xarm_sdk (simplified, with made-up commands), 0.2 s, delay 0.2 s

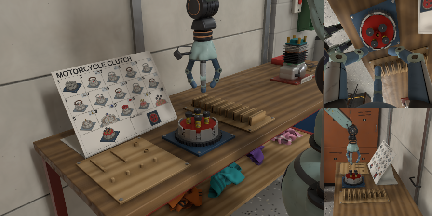R 423 -18 1032, 1 -1 -100, 67 -74 1, 50, tips 0 -33 146, 29 16 147, -29 17 147. Base. Camera -214 694 1334, 72 -59 -37, -65 -75 -6
arm.set_servo_cartesian([423.2, -17.7, 1031.7, 179.4, 0.1, 41.9])
arm.set_gripper_position(297)
arm.move_thumb(0.0, -32.6, 146.2)
arm.move_index(28.6, 16.3, 146.7)
arm.move_middle(-28.6, 16.5, 146.7)
base.move(0.0, 0.0, 0.0)

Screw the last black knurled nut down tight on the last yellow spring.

arm.set_servo_cartesian([402.6, -17.2, 1057.0, 179.6, 0.4, 41.8])
arm.set_gripper_position(302)
arm.move_thumb(0.0, -33.1, 147.0)
arm.move_index(28.8, 16.6, 146.8)
arm.move_middle(-28.8, 16.5, 146.6)
